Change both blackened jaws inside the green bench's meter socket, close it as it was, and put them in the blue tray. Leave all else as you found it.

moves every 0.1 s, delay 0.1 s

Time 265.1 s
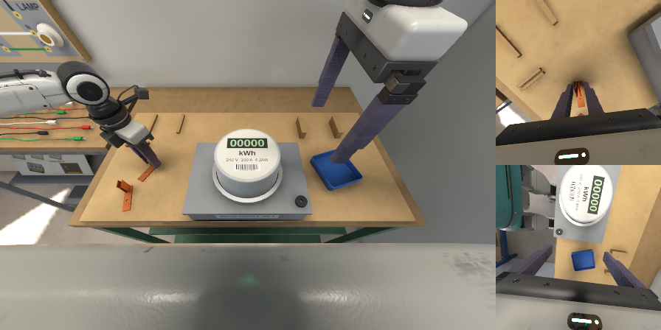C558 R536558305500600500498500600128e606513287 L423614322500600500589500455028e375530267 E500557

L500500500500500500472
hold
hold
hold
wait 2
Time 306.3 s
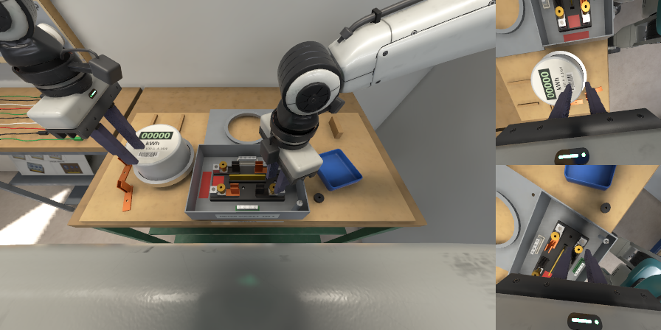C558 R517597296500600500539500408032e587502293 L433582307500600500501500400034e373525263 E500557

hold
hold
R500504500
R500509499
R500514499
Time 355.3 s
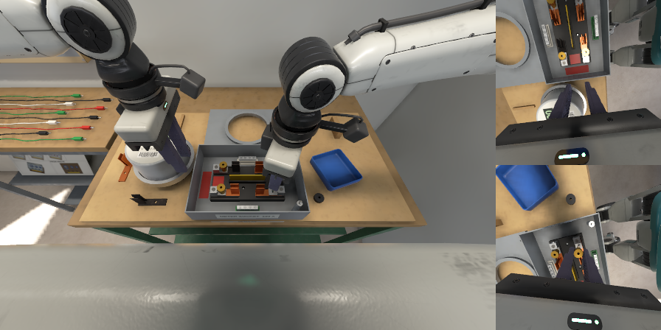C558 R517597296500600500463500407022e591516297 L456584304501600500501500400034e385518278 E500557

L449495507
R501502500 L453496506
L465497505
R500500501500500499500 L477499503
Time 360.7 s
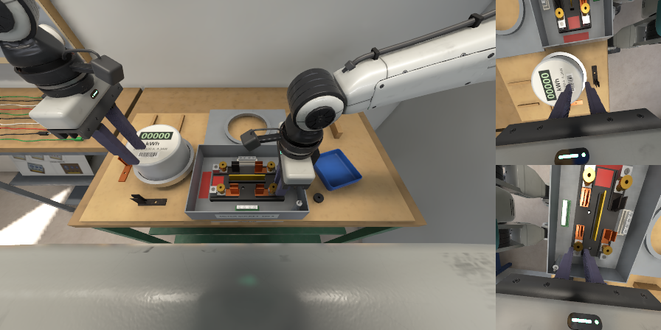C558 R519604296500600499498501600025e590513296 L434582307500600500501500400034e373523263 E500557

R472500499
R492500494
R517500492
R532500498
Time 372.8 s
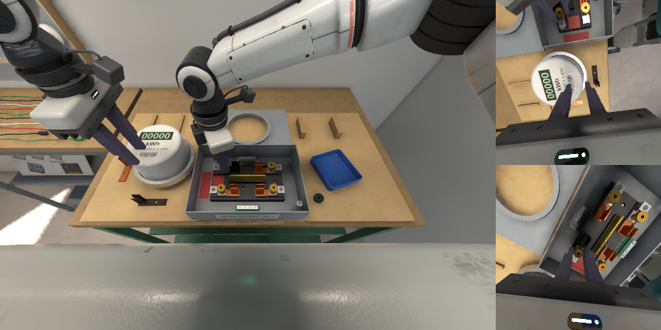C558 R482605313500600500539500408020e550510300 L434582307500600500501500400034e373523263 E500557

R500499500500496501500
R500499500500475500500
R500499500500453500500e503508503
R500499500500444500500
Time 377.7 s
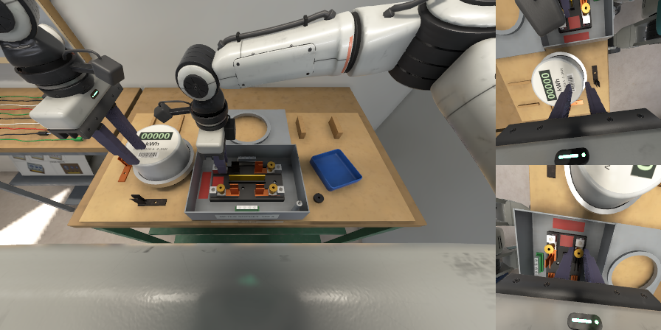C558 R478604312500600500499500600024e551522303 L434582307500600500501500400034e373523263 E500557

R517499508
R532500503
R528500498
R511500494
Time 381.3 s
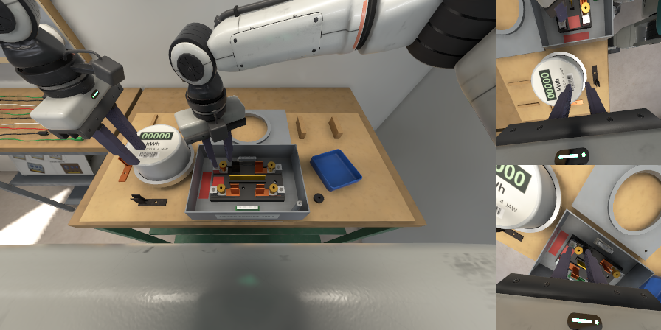C558 R482598313500600500599500513032e554513302 L434583307500600500501500400034e373523263 E500557

R500500500500558501500
R500501500500558500500
R500509500499558500500e493492497
R500516500500556500500e492494497
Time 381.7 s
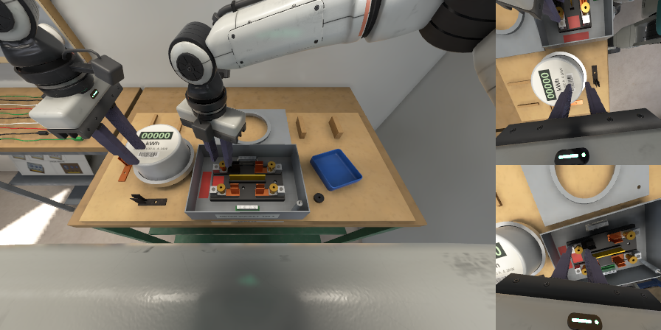C558 R482599313500600500581500441032e552508300 L434582307500600500501500400034e373522263 E500557

R500513500500541500500e495497498
R500507500500523501468e498499499
R500502500500510501500
hold
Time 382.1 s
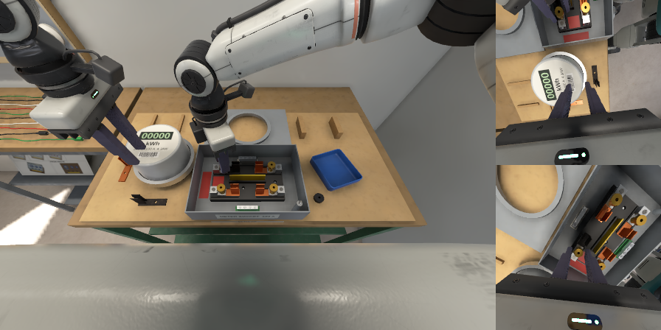C558 R482603313500600500540500408032e550507299 L434582307500600500501500400034e373523263 E500557

R500500500
hold
hold
R500500500500496500500
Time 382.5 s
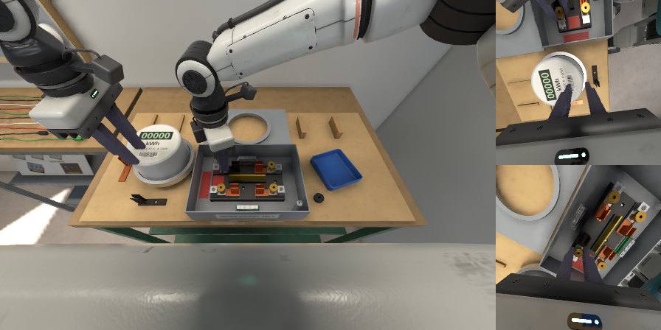C558 R482603313500600500540500408022e550507299 L434582307500600500501500400034e373523263 E500557

R500500500500475500500
R500500500500453500500e504509504
R500500500500442500500
R500500500501440500500
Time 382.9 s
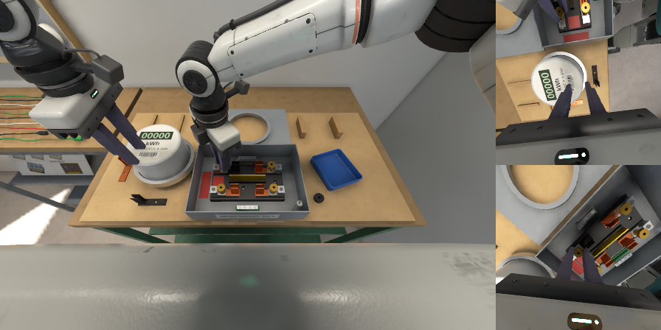C558 R482603313500600500584500446022e552511301 L434582307500600500501500400034e373523263 E500557

R500500500501441500500e504511504
R500500500500441500500
R500500500500440500500e502510503
R500500500500440500500
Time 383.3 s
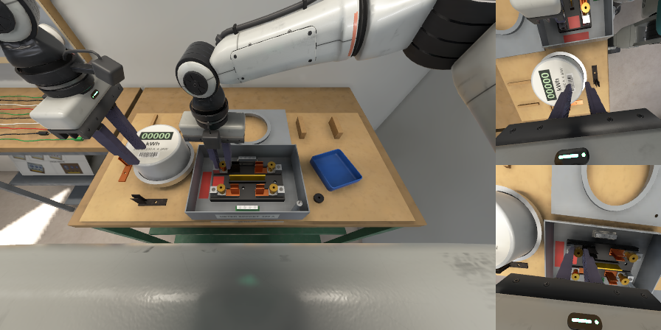C558 R482604313500600500598500520022e554516302 L434582307500600500501500400034e373523263 E500557

R499501500500440500500e502508502
R499501500500440500500
R499501500501440500500
R499501500501440500500e502505501
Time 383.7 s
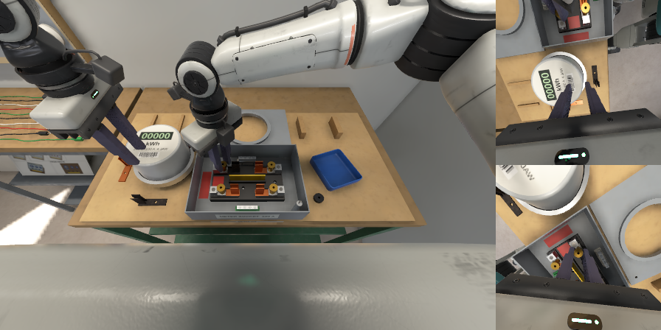C558 R482603313500600500535500594022e555520303 L434582307500600500501500400034e373523263 E500557

R499501500500440500500
R499501500500440500500
R499501500500441500500e502506501
R499501500500441500500
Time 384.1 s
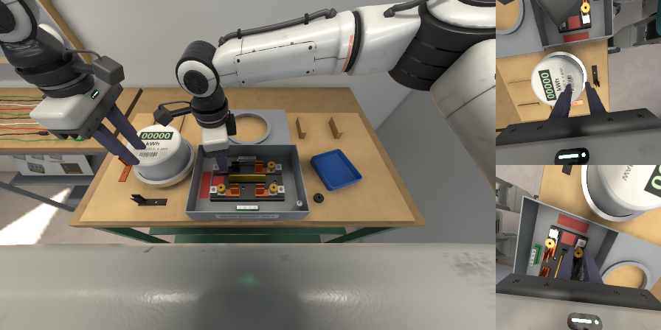C558 R482603313500600500449500586022e555523304 L434582307500600500501500400034e373523263 E500557

R499501500500440500500
R499501500500440500500e501506501
R499501500500440501500
R500501500500440500500e503503500
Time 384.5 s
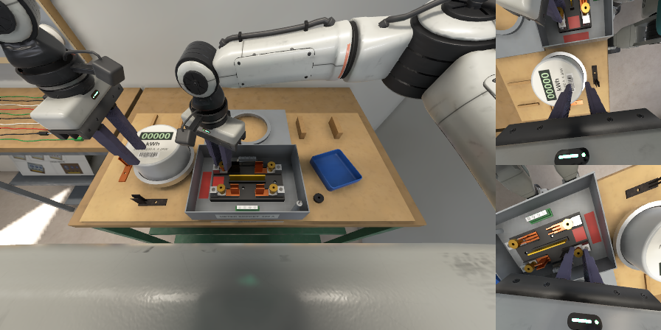C558 R482604313500600500403500524022e556526304 L434583307500600500501500400034e373523263 E500557

R500501500500440500500
R500501500500440500500
R500501500500440500500e500505501
R500501500500443500500
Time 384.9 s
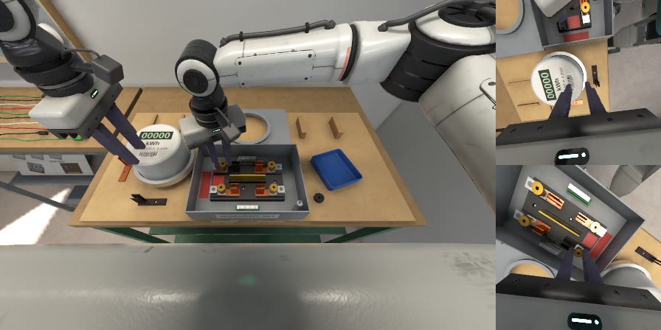C558 R482603313500600500421500439022e556527305 L434582307500600500501500400034e373522263 E500557

R500499500500459500500
R500496500500477500500
R500496500500490500500
hold
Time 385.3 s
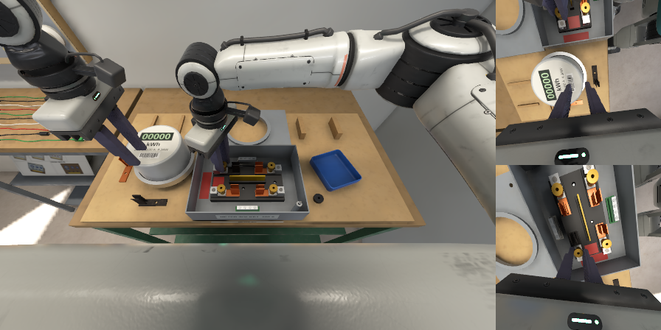C558 R482603313500600500462500407022e556529305 L434583307500600500501500400034e373523263 E500557

hold
R501500500500500500500
R501499500
R500495500e500493499
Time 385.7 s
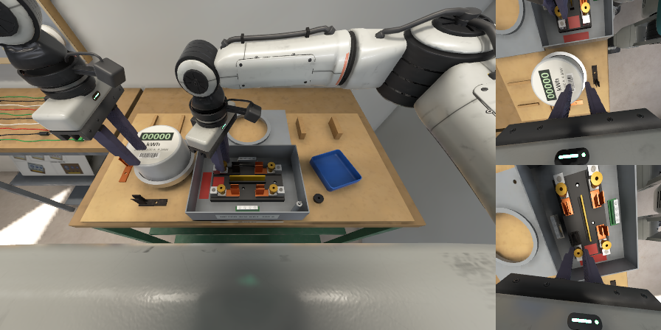C558 R482603313500600500463500407022e556529305 L434583307500600500501500400034e373523263 E500557

R500490500
R500483500
R503477500500501500500 L501500500
R513478499500504500500 L508501501
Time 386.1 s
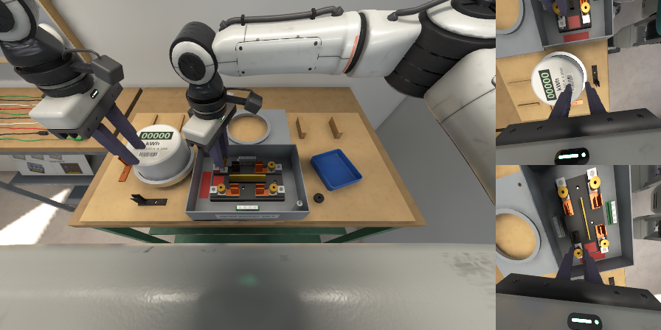C558 R482595313500600500463500407022e557524304 L434582307500600500501500400034e373523263 E500557

R525482498500508500500 L516501502e509492512
R540490497499512500500 L530502504
R551495497499515500500e551493493 L541503506
R556498496500517500500 L547505507
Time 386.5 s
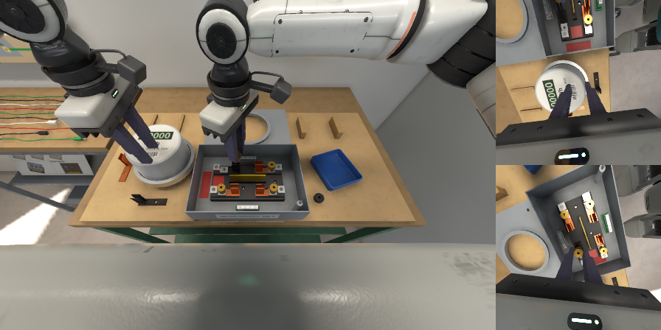C558 R498590312499600500448500415022e573520303 L446583308500600500501500400034e380519272 E500557

R557498495500518499500 L549507507
R557499496499517499500 L548513506
R557499496499517499500e550500477 L545519506
R557498496499518499500e550500472 L539524505
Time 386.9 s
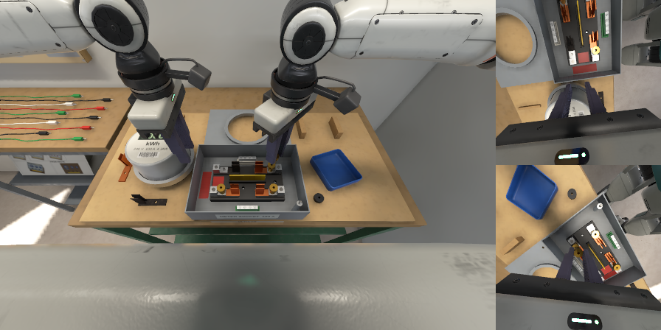C558 R523590310500600500427500432022e597520295 L466589311499600500501500400034e396519287 E500557

R557498496500518499500e548502468 L532525504
R557498496500517499500e546503464 L521520502
R556498496499517500500 L511513502
R555498496499517500500 L504506501
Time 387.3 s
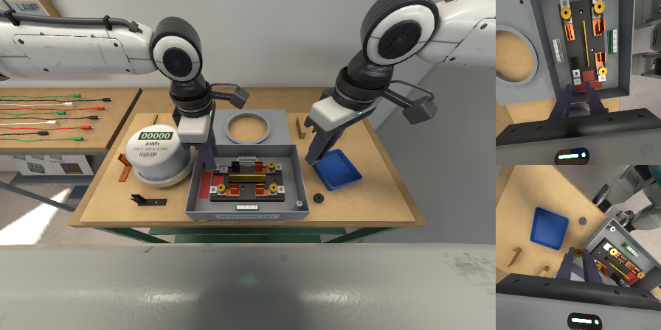C558 R548589309499600500412499453022e617522279 L476598313500600500501500400034e404522293 E500557

R552499496500516499500 L501503500
R540499497500512499500
R526499498500507499500 L499500500
R512499500500504499500
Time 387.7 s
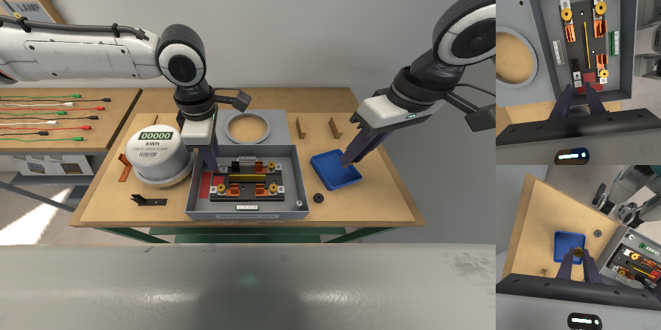C558 R566588308499600500404499471022e628525265 L476598313500600500501500400034e404523294 E500557

hold
hold
hold
L500503500
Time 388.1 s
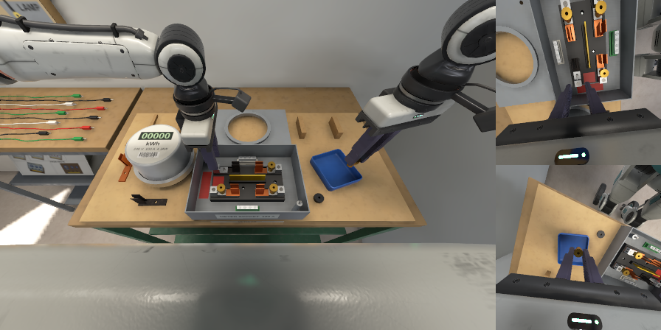C558 R566588308500600500404500472022e628525265 L476598313500600500501500400034e404523294 E500557

L500508500
L499514500
L499518501e500506501
L500519501e500505501
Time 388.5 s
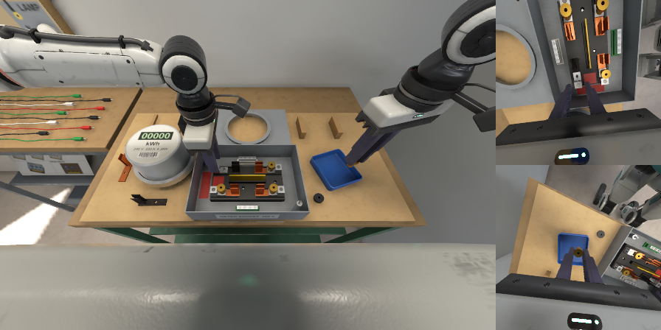C558 R566588308500600500404500472022e628525265 L476604313500600500501500400034e404525294 E500557

L500517500
L500511500
L500506500
hold
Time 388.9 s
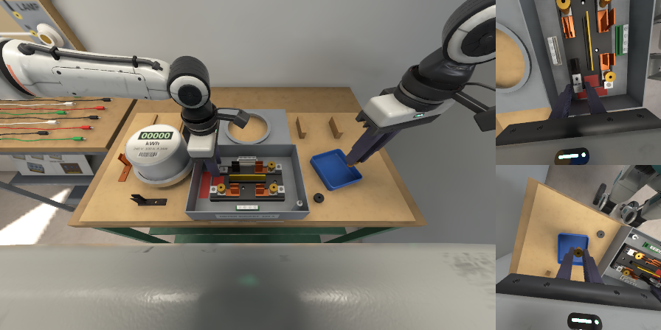C558 R566588308500600500404500472022e628525265 L476609313500600500501500400034e405527295 E500557

L500501500
L500500500500500500466
hold
hold
hold
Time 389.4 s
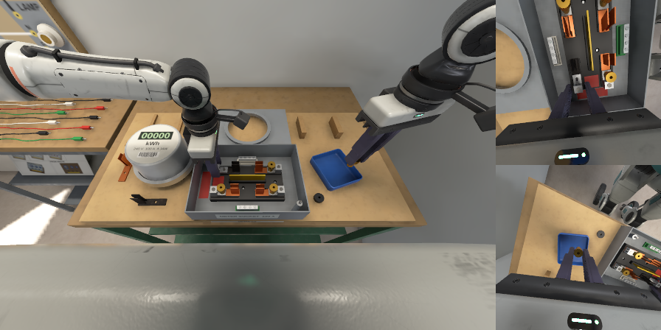C558 R566588308500600500404500472022e628525265 L476609313500600500501500400019e405527295 E500557

hold
hold
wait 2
L500495500
L500489500
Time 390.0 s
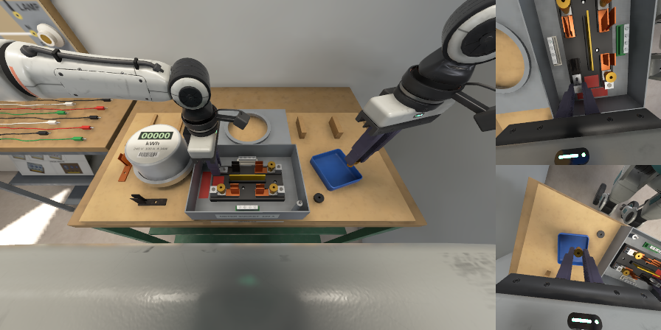C558 R566588308500600500404500472022e628525265 L476608313500600500501500400019e405527294 E500557

L500480500
L499474499
L494474495
L487478489
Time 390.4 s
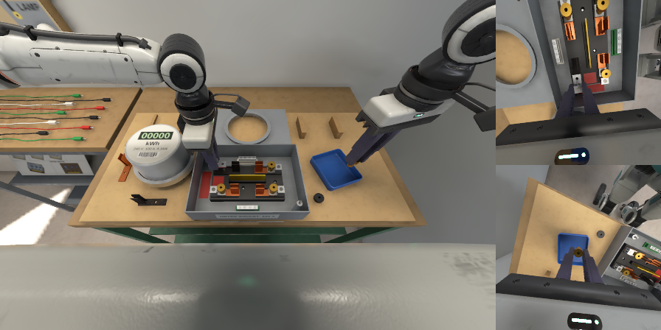C558 R566588308500600500404500472022e628525265 L475598312500600500501500400019e403522293 E500557

L476486480
L466494471e466496476
L460499467e460499469
L459503466
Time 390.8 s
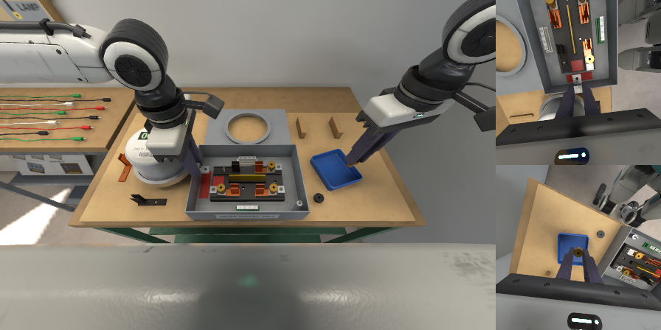C558 R566588308500600500404500472022e628525265 L462595301501600501501501400019e389521282 E500557

L464512470
L472521476
L483531485
L492537493
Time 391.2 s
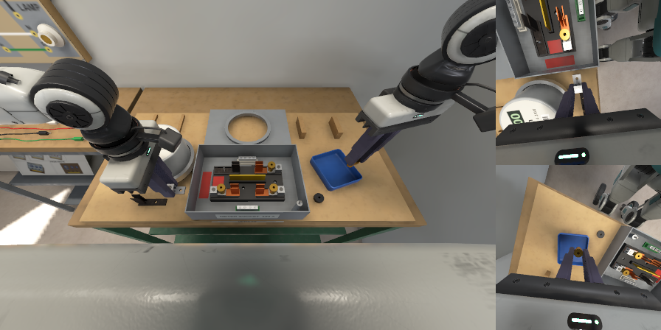C558 R566588308500600500404500472022e628525265 L450603291500600500501500400019e378527271 E500557

L497534498
L499527500
L500517500e501506502
L500509500500499500515e500502501
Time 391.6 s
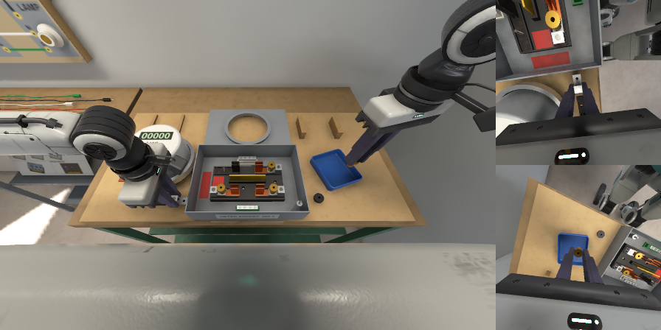C558 R566588308500600500404500472022e628525265 L449615290500600500501500400019e378532272 E500557

L500503501e500498501
L500501500500500500500e499498500
hold
hold
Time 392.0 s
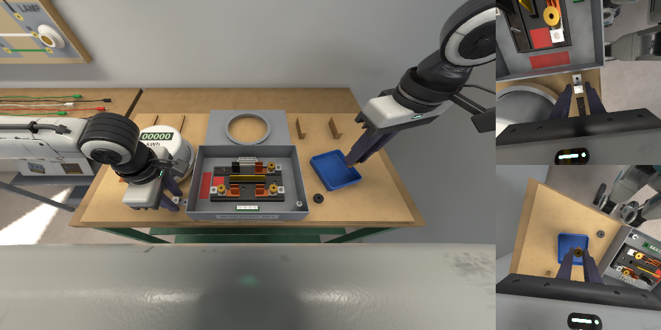C558 R566589308500600500404500472022e628526265 L449617290500600500502500400034e378532272 E500557

hold
L500494500
L500488500
L500479500
L501472501500500500494
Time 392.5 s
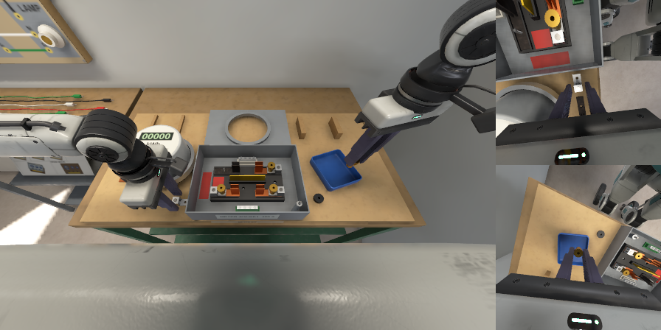C558 R566589308500600500404500472022e628526265 L449612290500600500502500400034e378530271 E500557

L505468503
L510468505
L521474511
L532483517e528485529
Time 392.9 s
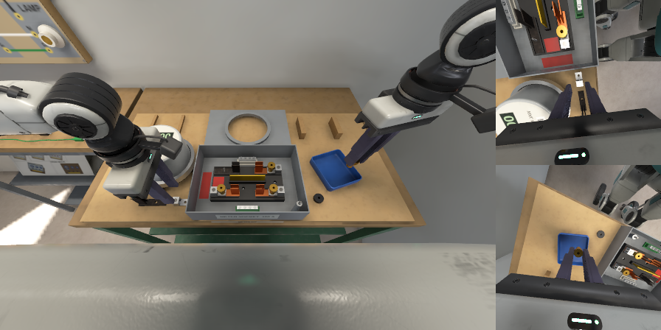C558 R566589308500600500404500472022e628526265 L454598293500600500502500400028e381524275 E500557

L540491522e537488534
L544497524e542492534
L546500525
L546500525
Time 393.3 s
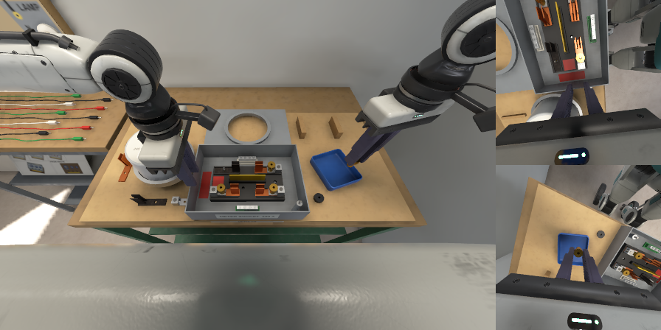C558 R566588308500600500404500472022e628525265 L470595302499600500501500400028e399520290 E500557

L544501524
L540502521
L529502516
L517502510
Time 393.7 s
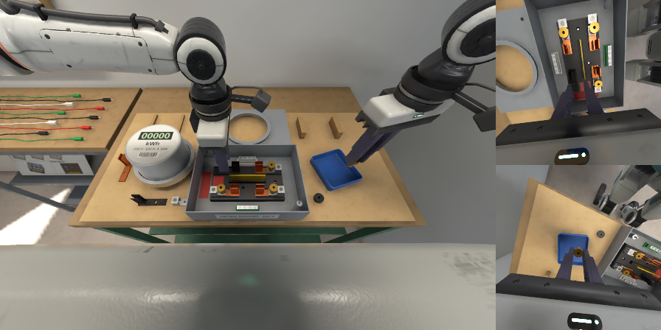C558 R566588308500600500404500472022e628525265 L488596311499600499501499400028e416521298 E500557

L507502505
hold
L500501500
hold
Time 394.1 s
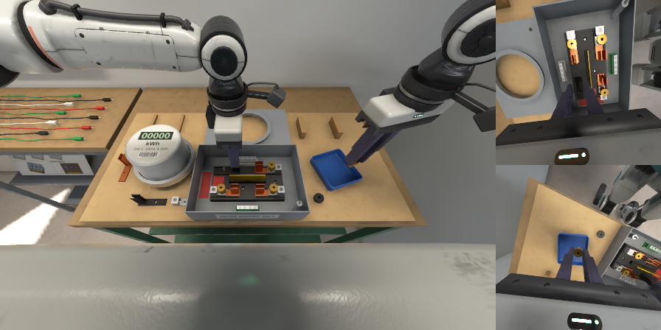C558 R566588308500600500404500472022e628525265 L491596313500600500502500400028e418521299 E500557

hold
hold
L499504500
L499508500
L499515501e501504501
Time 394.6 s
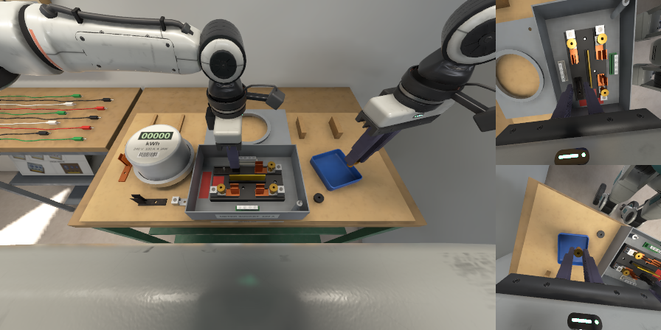C558 R566588308500600500404500472022e628525265 L491598313500600500502500400028e417522299 E500557

L500520501
L500521500
L500519500
L500513500
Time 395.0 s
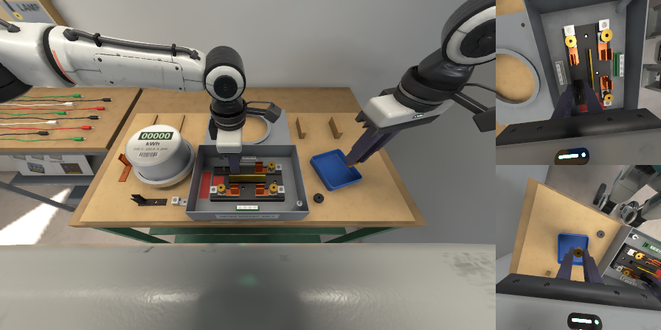C558 R566588308500600500404500472022e628525265 L490608313500600500502500400028e418526300 E500557

L500507500
hold
hold
L500500500500500500472
hold
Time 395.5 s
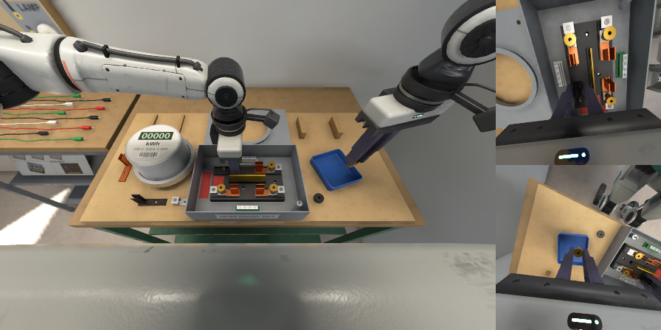C558 R566588308500600500404500472022e628525265 L491609313500600500502500400028e418527300 E500557

hold
hold
hold
hold
hold
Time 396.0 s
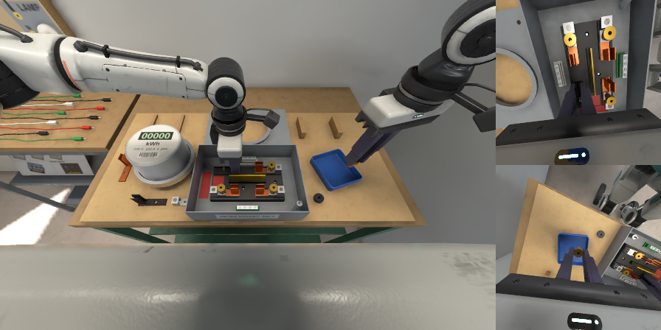C558 R566588308500600500404500472022e628525265 L491609313500600500502500400012e418527300 E500557

hold
L500494500
L500488500
L500479500
L499472501
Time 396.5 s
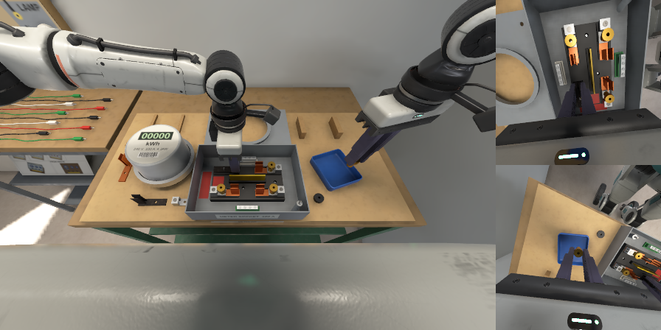C558 R566588308500600500404500472022e628525265 L491604313500600500502500400012e418525299 E500557

L495469504
L490470510e491483494
L480474520
L471477529
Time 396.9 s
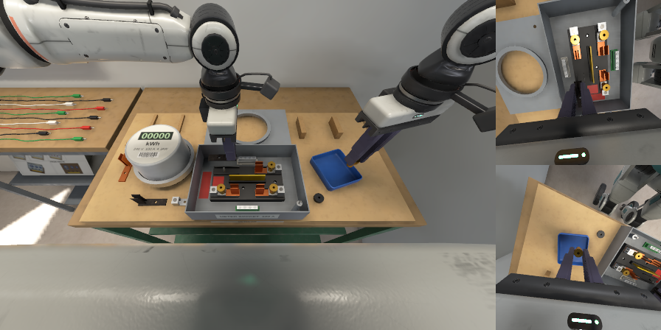C558 R566588308500600500404500472022e628525265 L484590320500600500501500400012e414518297 E500557

L465480533
L464481536
L463485537
L462491537
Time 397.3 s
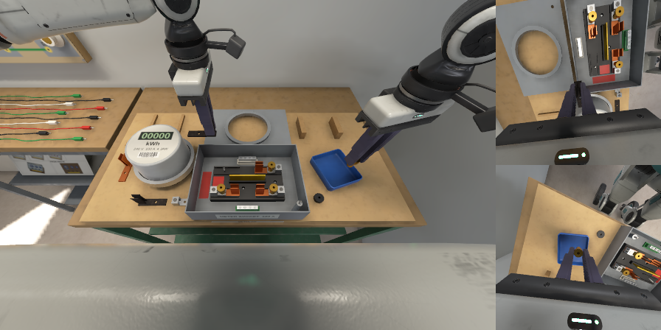C558 R566588308500600500404500472022e628525265 L470583333500600500501500400012e406518294 E500557

L462497537e492500496
L463502536
L471511528
L480522519
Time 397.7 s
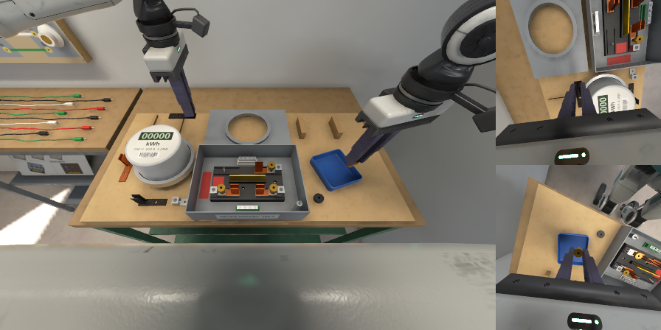C558 R566588308500600500404500472022e628525265 L455584347501600499502499400012e404520293 E500557

L490533510
L497541504
L500544500e499519502
L501543500e500515501
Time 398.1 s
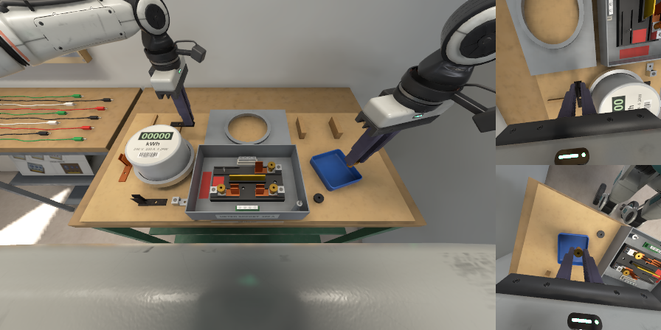C558 R566588308500600500404500472022e628525265 L452601350500600500502500400012e403528294 E500557

L500537500
L500529500
L501518500
L500509499500500500516
